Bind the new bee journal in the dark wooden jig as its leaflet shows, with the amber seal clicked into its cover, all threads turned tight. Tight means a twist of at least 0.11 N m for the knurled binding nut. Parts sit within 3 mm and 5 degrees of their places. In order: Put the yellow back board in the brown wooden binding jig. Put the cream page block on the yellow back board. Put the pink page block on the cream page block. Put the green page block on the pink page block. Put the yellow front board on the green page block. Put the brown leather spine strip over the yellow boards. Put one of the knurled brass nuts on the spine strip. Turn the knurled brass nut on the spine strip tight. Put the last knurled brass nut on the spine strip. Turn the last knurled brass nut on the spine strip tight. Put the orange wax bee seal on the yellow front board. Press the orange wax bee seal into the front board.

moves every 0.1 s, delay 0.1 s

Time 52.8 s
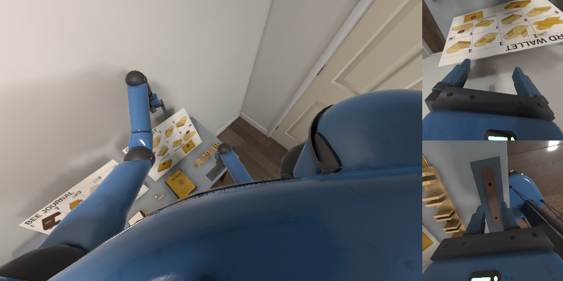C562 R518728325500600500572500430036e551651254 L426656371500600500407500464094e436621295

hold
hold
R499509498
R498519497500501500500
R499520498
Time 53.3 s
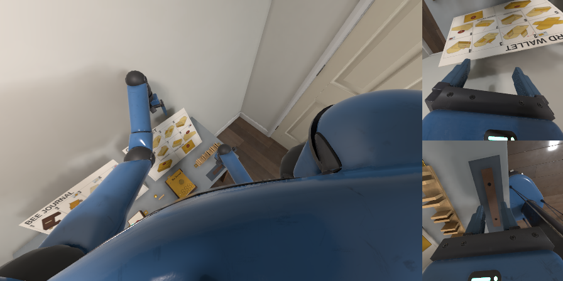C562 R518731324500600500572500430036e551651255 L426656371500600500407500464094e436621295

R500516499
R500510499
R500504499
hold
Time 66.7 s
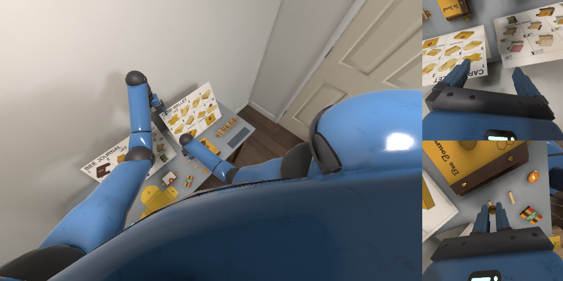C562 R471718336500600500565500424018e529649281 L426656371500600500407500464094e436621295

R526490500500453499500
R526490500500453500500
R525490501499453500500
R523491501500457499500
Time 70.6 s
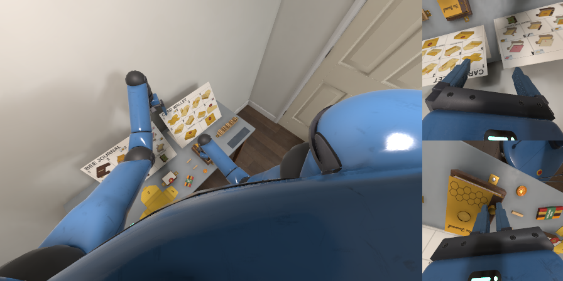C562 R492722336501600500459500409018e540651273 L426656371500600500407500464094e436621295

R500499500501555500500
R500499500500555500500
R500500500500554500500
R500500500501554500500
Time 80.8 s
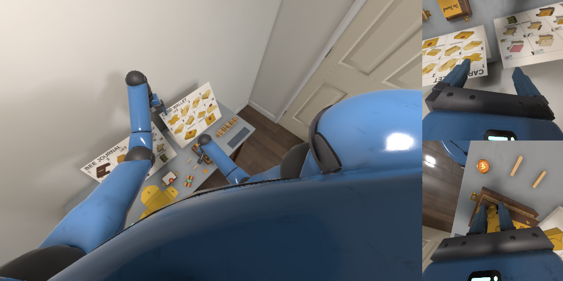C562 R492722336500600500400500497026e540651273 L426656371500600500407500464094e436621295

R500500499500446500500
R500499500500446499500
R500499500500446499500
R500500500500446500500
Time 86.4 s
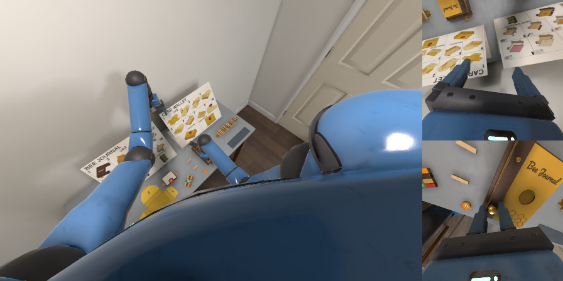C562 R492723336501600501497499600027e540651273 L426656371500600500407500464094e436621295

R500500500499445500500
R500499500499446500500
R500499500500446500500
R500500499500446500500
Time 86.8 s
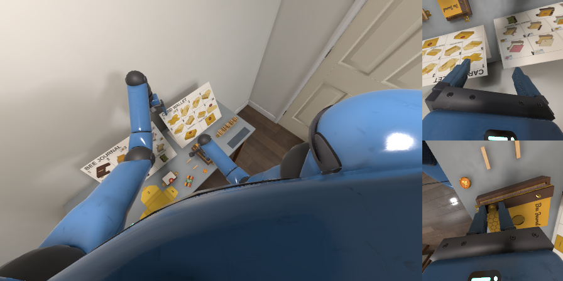C562 R492722336500600500424500565027e540651273 L426656371500600500407500464094e436621295

R500500499500445500500
R500499500500445500500
R500499500499446500500
R500500500499446500500
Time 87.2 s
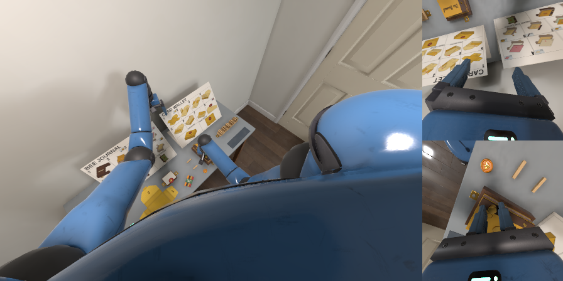C562 R492722336500600500401500487027e540651273 L426656371500600500407500464094e436621295

R500500500500446500500
R500500500500446500500
R500500500500445500500
R500499500500445500500
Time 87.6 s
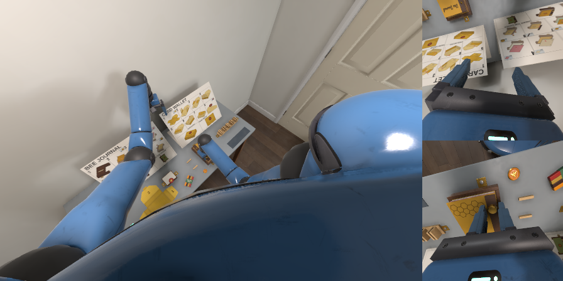C562 R492723336500600500443500418027e540651273 L426656371500600500407500464094e436621295

R501499499500446500500
R501500499500446500500
R500500500500446500500
R500500500500446500500
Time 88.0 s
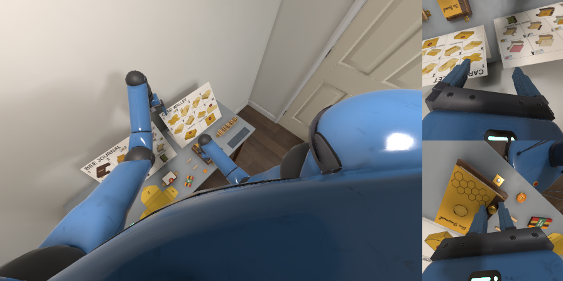C562 R492722336500600500523500403027e540651273 L426656371500600500407500464094e436621295

R500500500500446500500
R500500500500445500500
R500499500500445500500
R500499499500446500500
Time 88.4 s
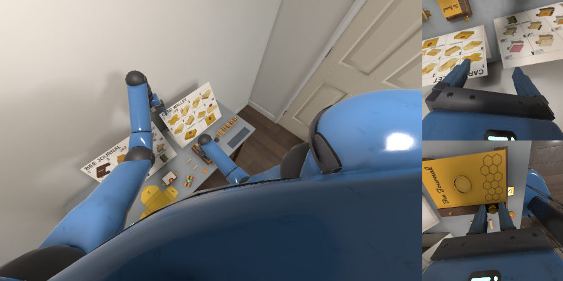C562 R492722336500600500582500443027e540651273 L426656371500600500407500464094e436621295

R500500499500446500500
R500500500500445500500
R500500500500449500473
R500500500500468500500
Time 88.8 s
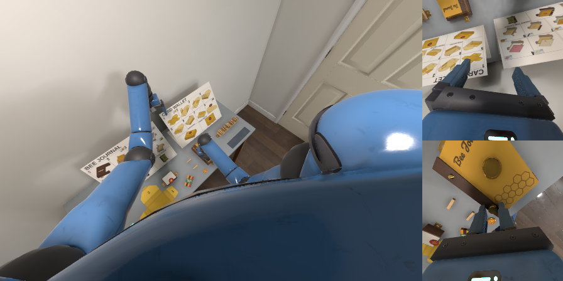C562 R492722336500600500595500531027e540651273 L426656371500600500407500464094e436621295

R500500500500492500500
R500499500500521500500
R500499500500543500500
R500499500501553500500
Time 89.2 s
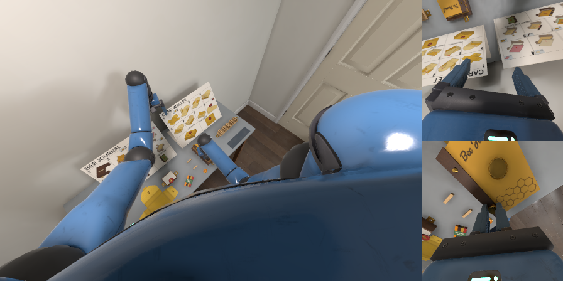C562 R492723336500600500600500508018e540651273 L426656371500600500407500464094e436621295

R500499500501555500500
R500499500500554500500
R500499500500554500500
R500500500500554500500
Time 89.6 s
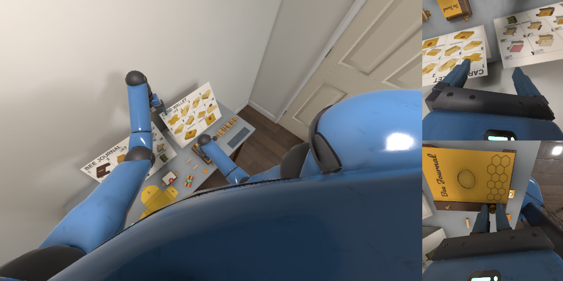C562 R492723336501600500572500431018e540651273 L426656371500600500407500464094e436621295

R500500500500554500500
R500499500501555500500
R500499500501555500500
R500499500500554500500
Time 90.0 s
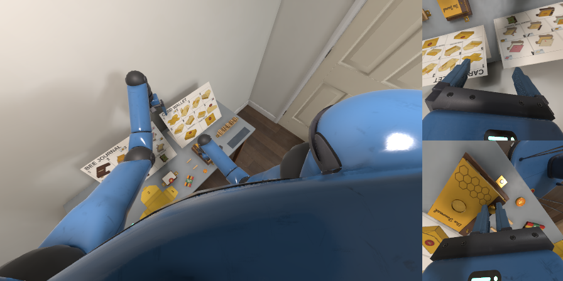C562 R492723336501600500507500400018e540651273 L426656371500600500407500464094e436621295

R500499500500554500500
R500500500501555500500
R500500500501555500500
R500499500501554500500
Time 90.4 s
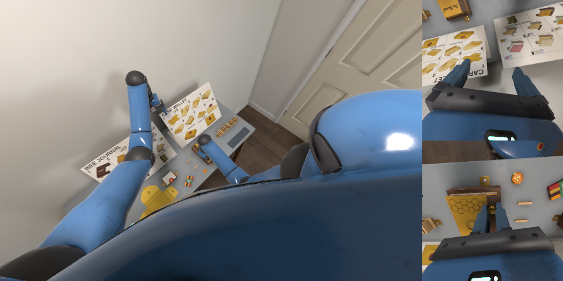C562 R492723336500600500424500435018e540651273 L426656371500600500407500464094e436621295

R500499500500554500500
R500499500500554500500
R500499500501555500500
R500500500501555500500
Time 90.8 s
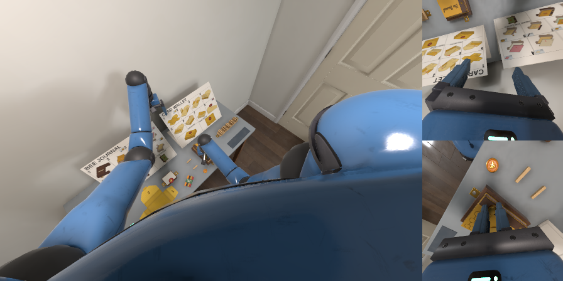C562 R492723336500600500401500513018e540651273 L426656371500600500407500464094e436621295

R500500500500554500500
R500499500500554500500
R500499500500554500500
R500499500501554500500
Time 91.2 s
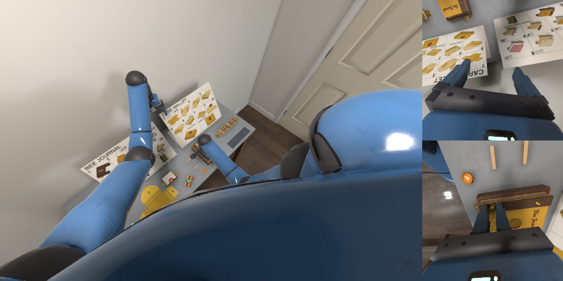C562 R492723336500600500443500582018e540651273 L426656371500600500407500464094e436621295

R501499500501554500500
R501499500501555500500
R500500500501555500500
R500500499501554500500
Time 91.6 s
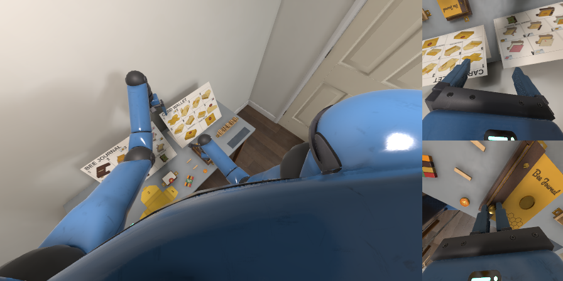C562 R492723336501600500523500597018e540651273 L426656371500600500407500464094e436621295

R500499500500550500500
R501499500500531500500
R500499500500511500500
hold
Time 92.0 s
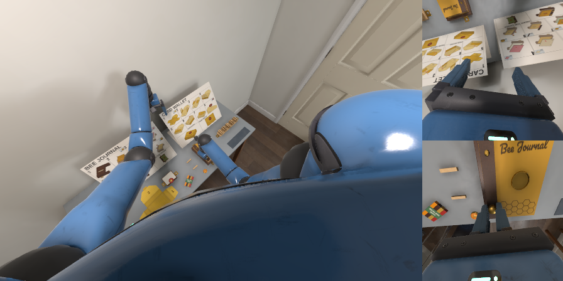C562 R492723336500600500565500576018e540651273 L426656371500600500407500464094e436621295

hold
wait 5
R500498499500501500510
R500498499500499500509
R500499500500480500500
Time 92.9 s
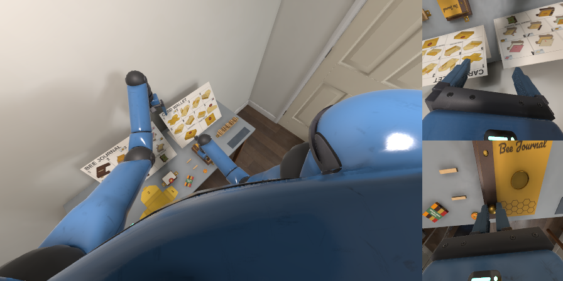C562 R492723336500600500566500575018e540651273 L426656371500600500407500464094e436621295

R500499500500460500500
R501500499500451500500
R501500499500450500500
R500500500500450500500
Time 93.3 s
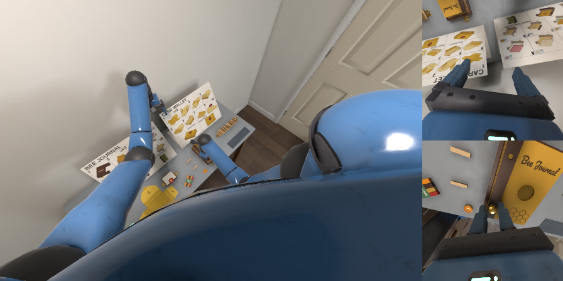C562 R492722336501600500512500599027e540651273 L426656371500600500407500464094e436621295

R500500500500450500500
R500499500500450500500
R500499500499450500500
R500500500499450500500
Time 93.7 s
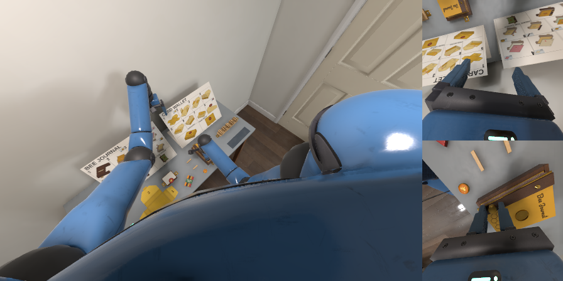C562 R492722336500600500440500580027e540651273 L426656371500600500407500464094e436621295

R500500500500450500500
R500499499500449500500
R500499499500449500500
R500500500500450500500
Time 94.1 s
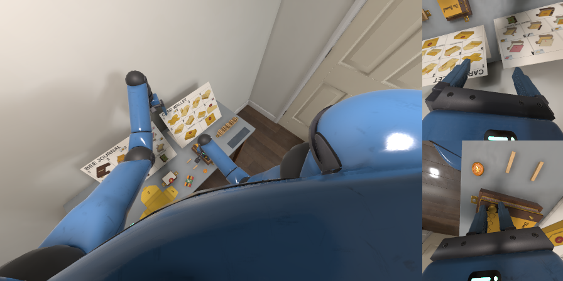C562 R492722336500600500401500515027e540651273 L426656371500600500407500464094e436621295

R500500500500450500500
R500500500500450500500
R500500500500450500500
R500499500500450500500
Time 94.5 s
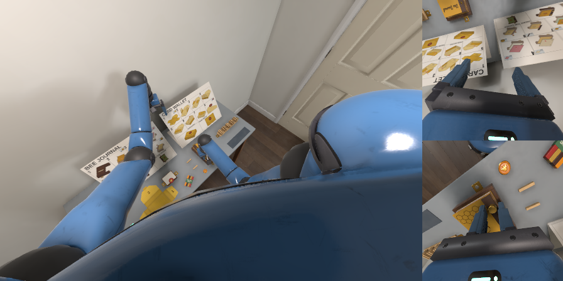C562 R492722336500600500414500450027e540651273 L426656371500600500407500464094e436621295

R500499500500453499473
R500500499500470499500
R500500500500492500500
R501500500500520500500
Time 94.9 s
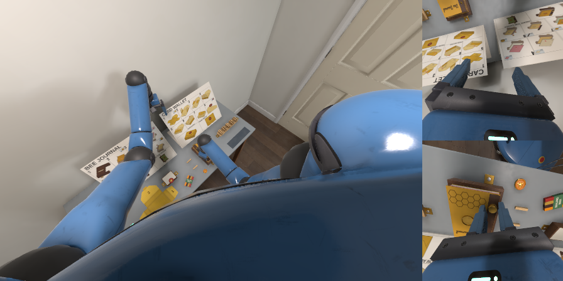C562 R492722336501600500461501408027e540651273 L426656371500600500407500464094e436621295

R501500500500544500500
R500500500500553500500
R500500500500554500500
R500500500500554500500
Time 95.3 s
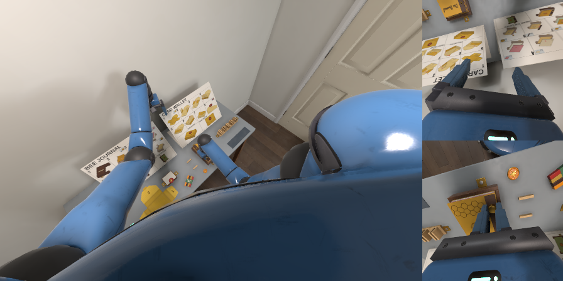C562 R492722336501600500414501449017e540651273 L426656371500600500407500464094e436621295

R500500500500554500500
R500500500501554500500
R500500500501555500500
R500500500500555500500
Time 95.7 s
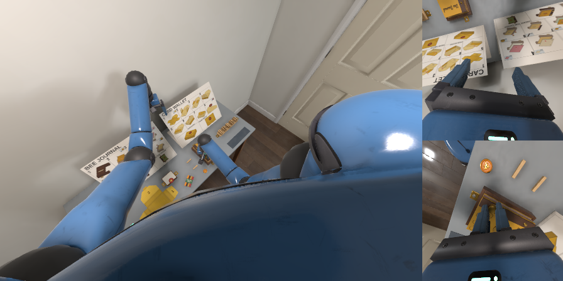C562 R492722336501600500404501530017e540651273 L426656371500600500407500464094e436621295

R500500500500554500500
R500500500501554500500
R500500499501555500500
R500500500500555500500
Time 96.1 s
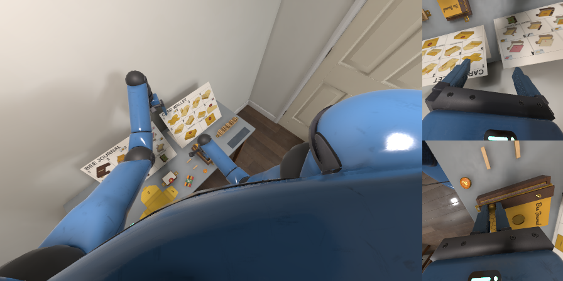C562 R492722336501600500448500585017e540651273 L426656371500600500407500464094e436621295

R500500500500555500500
R500500500501555500500
R500499500501551500500
R500499500500532500500
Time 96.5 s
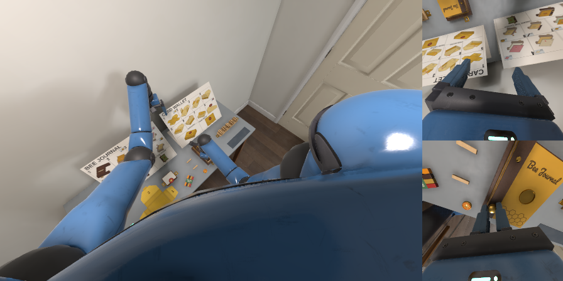C562 R492722336501600500537500593018e540651273 L426656371500600500407500464094e436621295

R500500500500512500500
hold
hold
hold
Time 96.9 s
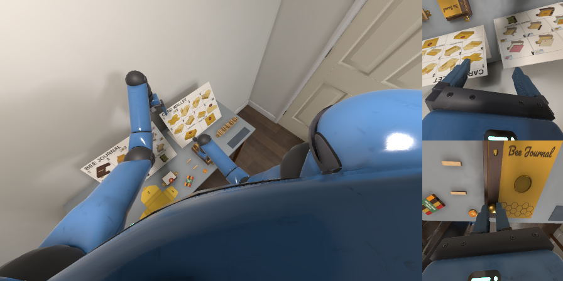C562 R492722336501600500554500584017e540651273 L426656371500600500407500464094e436621295

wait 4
R501501500500507500500
R501501500500513500500
R501501500501511500500
hold
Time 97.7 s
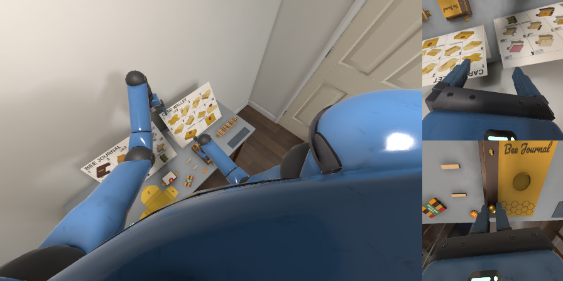C562 R492722336500600500563500577018e540651273 L426656371500600500407500464094e436621295

R500501501500501500500
hold
hold
R500501501500500500512
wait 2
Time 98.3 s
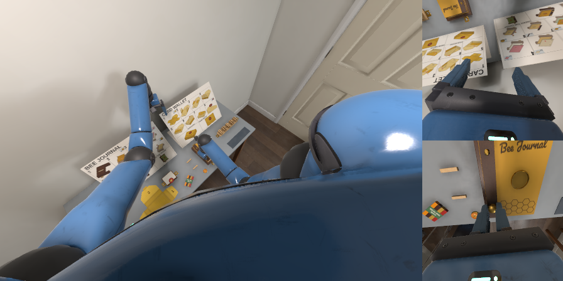C562 R492722336500600500565500576017e540651273 L426656371500600500407500464094e436621295

hold
hold
R500499500
R503494502 L499501498502499500460
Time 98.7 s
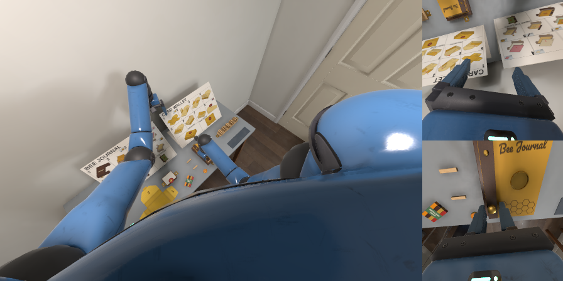C562 R492723336500600500565500576029e540651273 L426656371500600500407500464094e436621295

R507485508 L496503494506497501460
R514482519 L491507487507494501460
R522486531 L486512478505491500500
R528492539 L482517470503488500460
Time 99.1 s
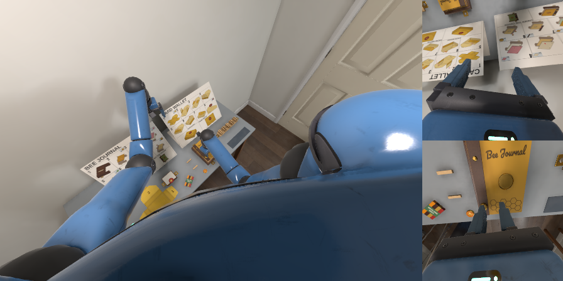C562 R498716345500600500565500576029e539651276 L422659365499600508410503456077e435629287

R531494543 L478521464502486500460
R533495545 L475523461500484499469
R533495545 L475523459499483499500
R533495545 L476523458498483499500
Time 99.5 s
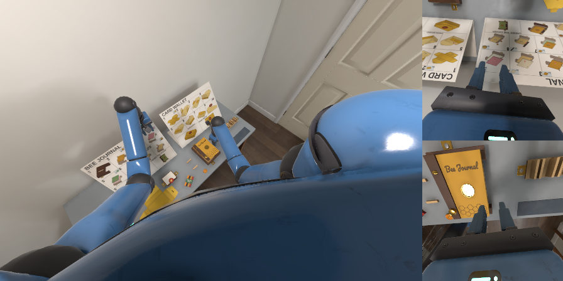C562 R513714364500600500565500576029e538648288 L412669348498600510423504436032e433639271

R532495544 L476523458497483499500
R529496539 L476522458496484498500
R524496532 L476523458496484498500
R517497524 L476523458496483498500
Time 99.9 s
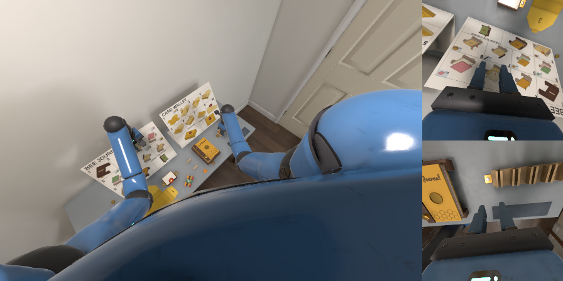C562 R526713381500600500565500576029e539643302 L400679330499600504442503419032e432645257

R511498515 L475523458496483498500
R506498507 L475522458497484499500
L476522458499484500500
R500499501 L476522458500483501500
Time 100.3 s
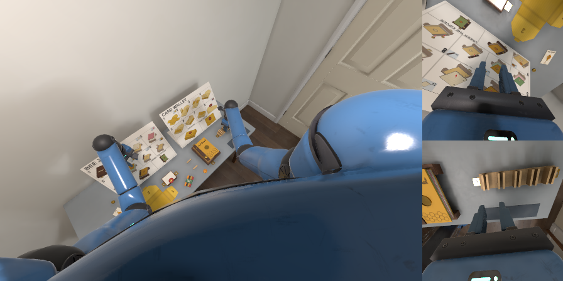C562 R529712385500600500565500576029e540642306 L389690311501600500465501406032e432649246

L476523459499483501500
R500500500 L476523460499484500500
L475522460500484500500
L475522459500483501500
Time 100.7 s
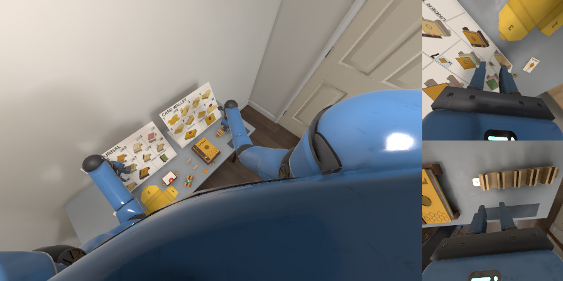C562 R529712385500600500565500576029e540642307 L380698296501600500487500401032e434650239

L476523459499483501500
L476523459499483500500
L476523459500484500500
L474522464500484501500
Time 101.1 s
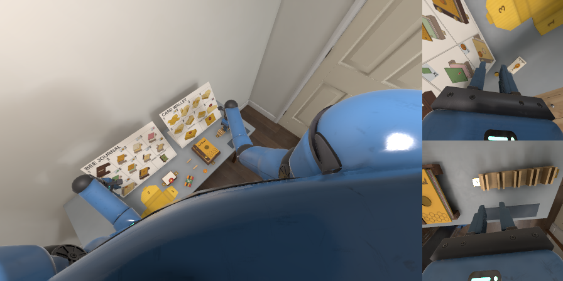C562 R529712385500600500565500576029e540642307 L367710275501600500516500401032e435651233

L473521472499483501500
L473520482499484501500
L475519490500486500500
L478518497500488500500
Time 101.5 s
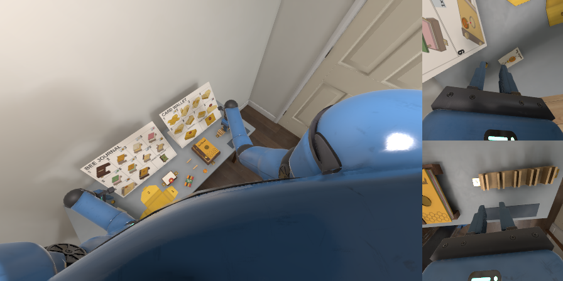C562 R529712385500600500565500576029e540642307 L356720266501600500539500408032e428650235

L482516504500490501500
L487513506500493501500
L491511506500496500500
L495508505500498500500
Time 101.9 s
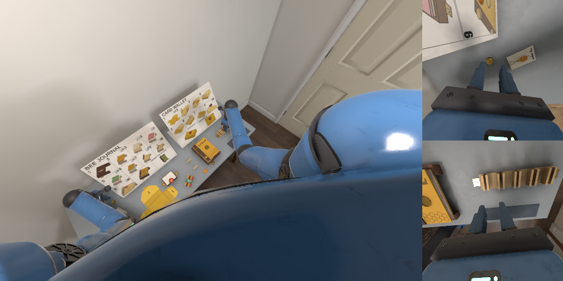C562 R529712385500600500565500576029e540642307 L349726268501600500549500413032e420647238

L498504502
L500501500
hold
hold
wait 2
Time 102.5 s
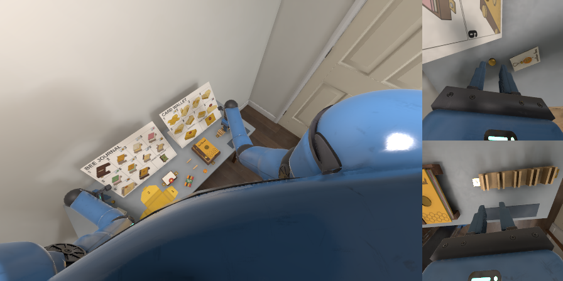C562 R529712385500600500565500576029e540642307 L349727269500600500550500413032e420647238

hold
L500510500
L499520500
L499521500
L499517500
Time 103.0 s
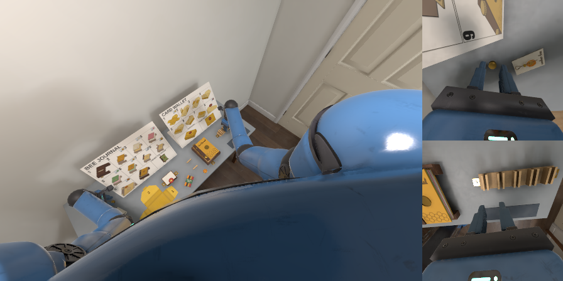C562 R529712385500600500565500576029e540642307 L349733269500600500550500413032e418647239

L500510500
L500504500500500501468
hold
hold
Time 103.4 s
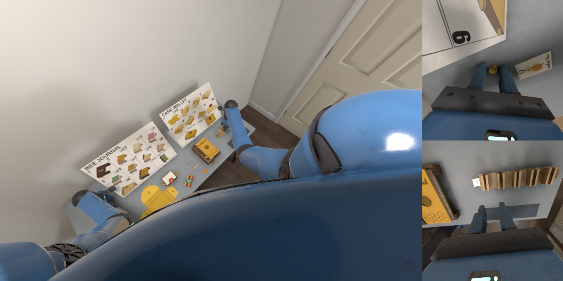C562 R529712385500600500565500576029e540642307 L349737269500600500550500413032e416646240

hold
hold
hold
L500497499
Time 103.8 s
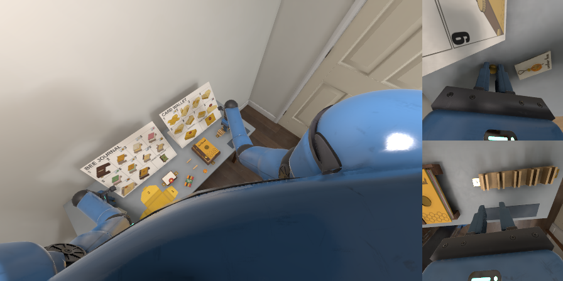C562 R529712385500600500565500576029e540642307 L348737269500600500550500413018e416646240

L501486498
L504475498500499500500
L512475496500498500500
L521482494500497499500
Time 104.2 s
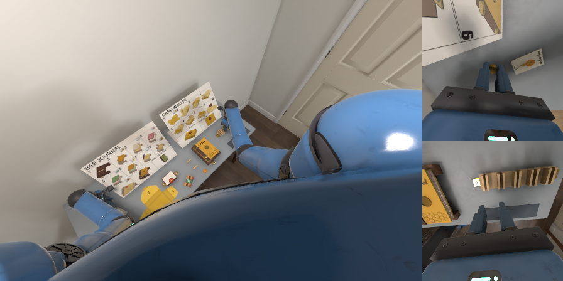C562 R529712385500600500565500576029e540642307 L351729268499600500551500414018e422648237

L531489496500496499500
L539494501500495500500
L542496511500494500500
L543496521500494500500
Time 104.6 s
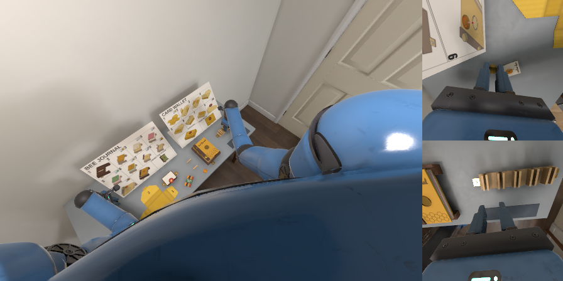C562 R529712385500600500565500576029e540642307 L364725268499600500557500418018e433650233

L544495529500494499500
L544495534500494499500
L543494535500494499500
L543494535501494499500
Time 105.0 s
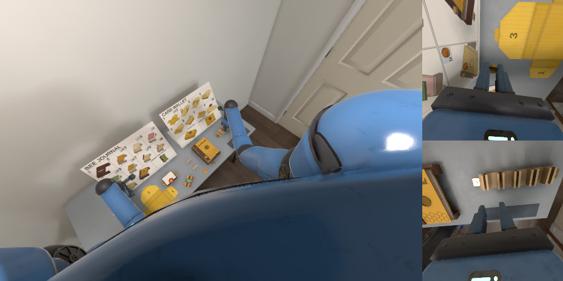C562 R529712385500600500565500576029e540642307 L386723282500600499565500424018e443651228

L543494536501494500500
L544495535500494500500
L544494535501494499500
L544494536501494499500
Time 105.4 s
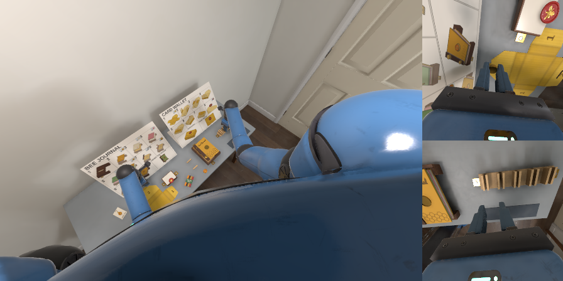C562 R529712385500600500565500576029e540642307 L405720298499600500572500430018e444651229

L543494536500494499500
L543494536500494499500
L543494536501494499500
L544494536501494499500
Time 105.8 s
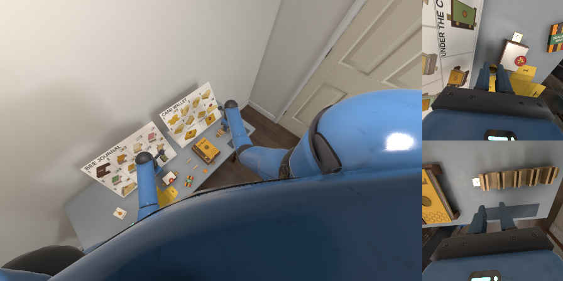C562 R529712385501600500565500576029e540642307 L425717313499600500578500437018e443651236

L544494536500494499500
L544494536500494499500
L543493536500494500500
L543493536501494500500
